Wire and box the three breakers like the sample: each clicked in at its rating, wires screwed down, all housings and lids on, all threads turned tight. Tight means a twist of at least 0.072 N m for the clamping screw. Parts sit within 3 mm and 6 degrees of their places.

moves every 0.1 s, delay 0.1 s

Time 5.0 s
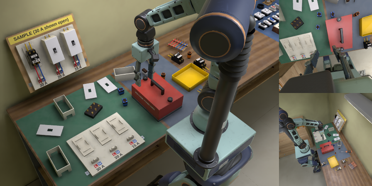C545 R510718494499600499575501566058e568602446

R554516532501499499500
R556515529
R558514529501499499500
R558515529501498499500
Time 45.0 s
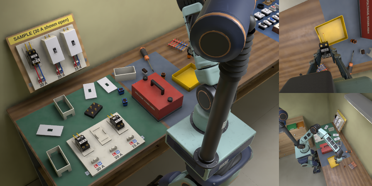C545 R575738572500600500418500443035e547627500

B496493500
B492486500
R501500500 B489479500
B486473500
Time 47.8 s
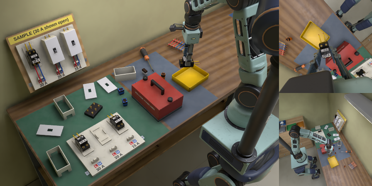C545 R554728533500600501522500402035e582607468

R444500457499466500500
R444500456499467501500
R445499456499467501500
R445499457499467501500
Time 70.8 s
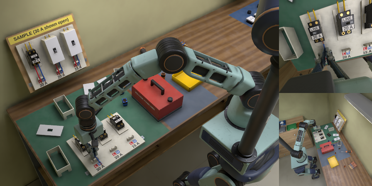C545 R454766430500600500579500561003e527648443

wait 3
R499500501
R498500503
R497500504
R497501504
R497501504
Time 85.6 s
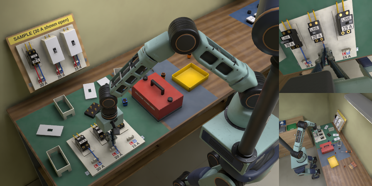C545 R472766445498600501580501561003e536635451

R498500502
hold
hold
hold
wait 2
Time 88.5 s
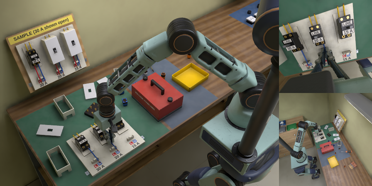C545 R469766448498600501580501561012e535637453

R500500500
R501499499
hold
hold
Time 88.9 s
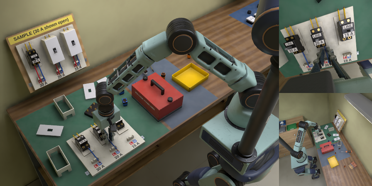C545 R469766448498600501579501561013e535637453

hold
R500497500
R500492500
R501483500
R501475500
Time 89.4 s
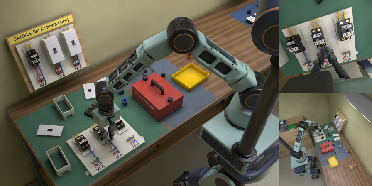C545 R470762448498600501579501561013e537634453

R501465502500501500500
R503459506500502500500
R509457517499504501500
R516460528499506501500
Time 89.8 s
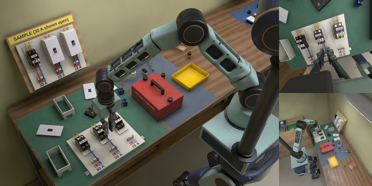C545 R471745452497600501581502558013e546625454

R523467542498508502500
R527475551498510503500
R531483557498512503500
R531489558498512502500
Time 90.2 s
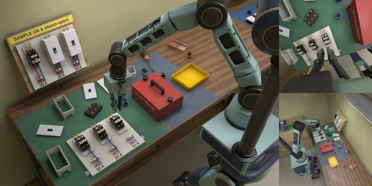C545 R481734469493600499588506548013e557617460

R532494559498512503500
R532498560498513503500
R533500561499513503500
R533500561499513504500
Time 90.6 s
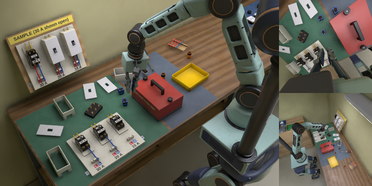C545 R495732495488599498595512530013e568612467

R533500561499513504500
R533499561499513504500
R532500560500512504500
R533500561500512504500
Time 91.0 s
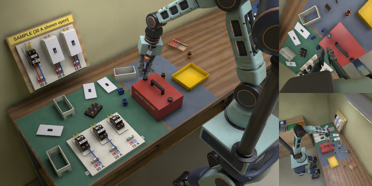C545 R511732525480598499598520509013e577612477

R533499560500513503500
R532499561500513503500
R532500560501512504500
R533500561501513504500
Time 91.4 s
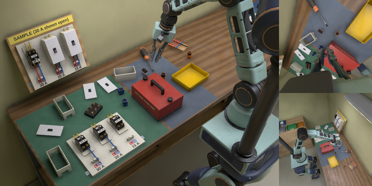C545 R525732552475597503596525490013e581615488

R532500560501513504500
R532500560502513504500
R533500562502513504500
R533499561502513504500
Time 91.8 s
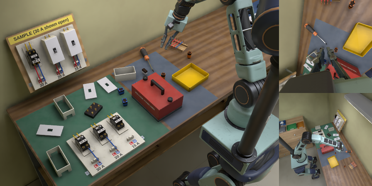C545 R539732578470595509591531472013e585621500

R533501562502513504500
R532503560502512504500
R532508560503512504500
R531514558503512504500
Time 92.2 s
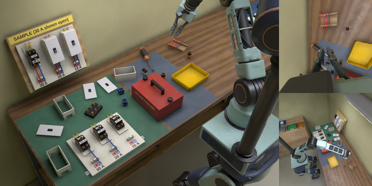C545 R554733605467593517582537457013e590632514

R528521553503512504500
R524526545502510503500
R517530533502507502500
R510533522502505501500
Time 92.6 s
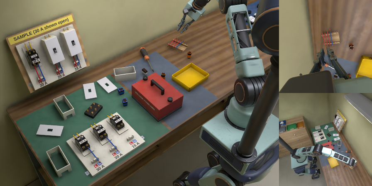C545 R564744624466591523574541446013e594648526

R505533511
R500529503
R499521500
R499513499501500500500
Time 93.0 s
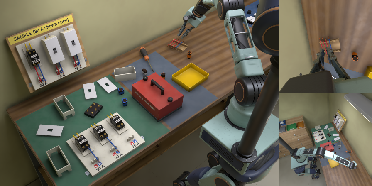C545 R566755627466591525572542445013e595655530

R500506499
hold
hold
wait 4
R502504499
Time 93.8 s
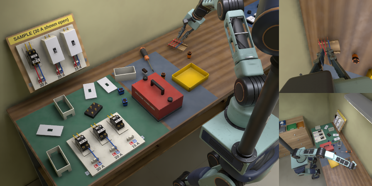C545 R566757627466591525572542445013e595656530

R504509497
R504517497500501500500
R502521498
R499519500
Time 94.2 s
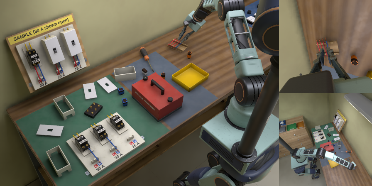C545 R567763626466591526572542445013e596658531

R498514502
R498508502
R498506501
hold
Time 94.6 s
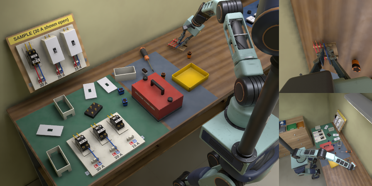C545 R566768626467591526572542445013e596661532

hold
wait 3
R500500500500500500487
hold
hold
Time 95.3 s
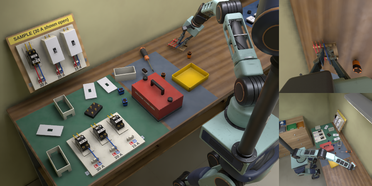C545 R566768627467591526572542445013e595662532

hold
hold
hold
hold
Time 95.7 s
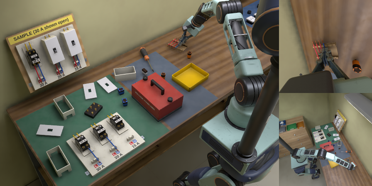C545 R566768627466591526572542445000e595661532

hold
R500501501500500500513
hold
hold
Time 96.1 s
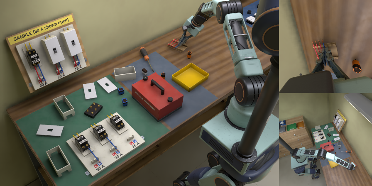C545 R566768627466591526572542445009e596662532

hold
hold
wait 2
R500497500
R500493500
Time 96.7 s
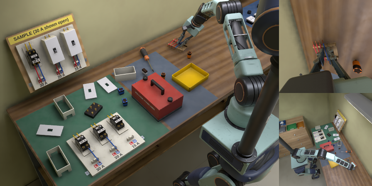C545 R566768627466591526572542445013e595662532

R500488500
R500483500
R500481500
R500482499
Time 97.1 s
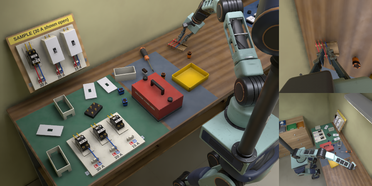C545 R566761627466591526572542445013e595658531

R500487499500499500500
R500492500
R500496500
hold
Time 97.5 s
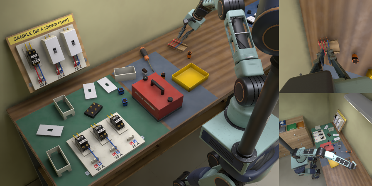C545 R566757627466591526572543446013e595655530

R500500500
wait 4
R502505499
R503511499
R502518499
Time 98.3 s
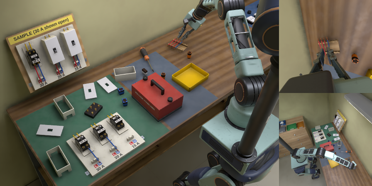C545 R566758627466591526572542446013e596656530

R500522500500501500500
R498520501
R497515502
R498508502
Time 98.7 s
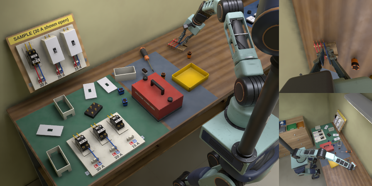C545 R566766626466591526572542445013e596660532

R498505502
hold
hold
hold
